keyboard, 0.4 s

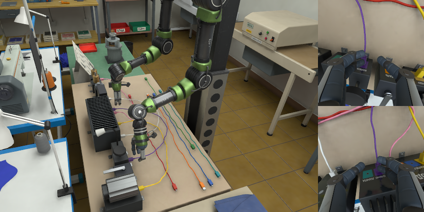R -229 875 1270, 1 99 -13, 26 -12 -96, 27, tips 0 -23 146, 12 22 147, -12 21 147. L -67 887 831, -11 99 7, 42 11 -90, 27, tips 0 23 146, 12 -21 147, -12 -21 147. Base. Camera 1768, 2 58 82, 100 -4 0

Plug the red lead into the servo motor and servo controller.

R> d16 f2 w50 i1 e22 j1 L> d46 r2 s31 k1 q22 l1
